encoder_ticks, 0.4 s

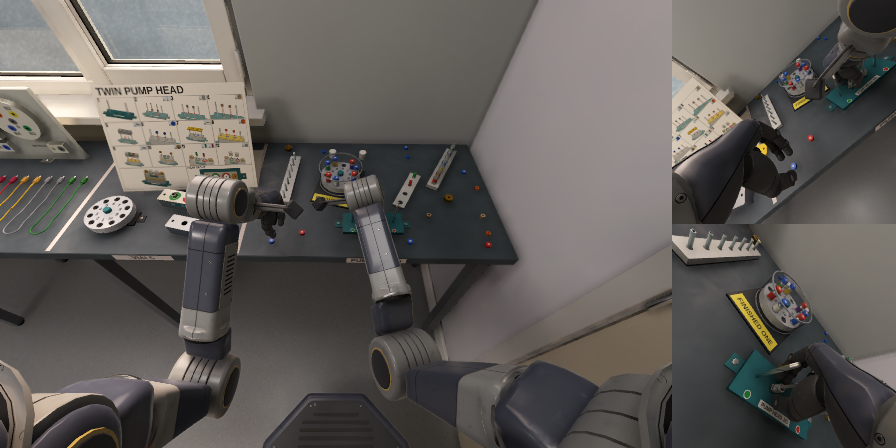R joints -36 36 24 71 -33 -70 10, 602 -83 34, 0 -21 -98, 100 -1 0, 20, tips 15 28 125, 24 63 126, 7 63 126, -10 41 62, -22 40 56. L joints 0 24 -9 110 3 -96 2, 495 141 129, -1 0 -100, -99 14 1, 20, tips 15 -29 125, 24 -64 126, 7 -64 125, -10 -41 66, -21 -39 60. Torso joints 581. Base. Head 0 52. Camera 109 1 635, 61 0 -79, 0 -100 0
1641,2456,2322,2861,1677,1250,2161,20,15,28,125,24,63,126,7,63,126,-10,41,62,-22,40,56,2051,2317,1946,3296,2081,951,2076,20,15,-29,125,24,-64,126,7,-64,125,-10,-41,66,-21,-39,60,581,0,0,2048,2049,2639

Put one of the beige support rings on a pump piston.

1641,2465,2320,2874,1677,1230,2152,21,15,29,125,24,65,126,7,65,126,-10,41,65,-22,40,58,2051,2317,1946,3296,2081,951,2076,20,15,-29,125,24,-64,125,7,-64,125,-10,-41,66,-21,-39,60,581,0,0,2048,2049,2639
